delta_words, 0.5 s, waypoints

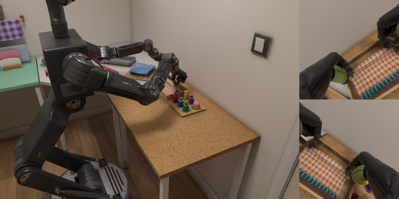R 153 657 1249, -13 99 9, 85 6 52, 0, tips 16 42 122, 16 54 124, 7 45 63, -10 43 56, -22 42 51. L 84 658 1394, -1 99 -17, -94 -6 -34, 0, tips 17 -40 123, 18 -53 124, 6 -45 63, -10 -43 56, -22 -42 51. Base. Camera 731, -1 52 85, 100 1 0

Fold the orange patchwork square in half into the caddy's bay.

R right 17 down 18 away 9 tipaway 0t503521490i505477488m500500500r500500500l500500500 L right 18 down 19 away 8 tipaway 0t501477490i503523488m500501501r500500500l501500501 B500500500
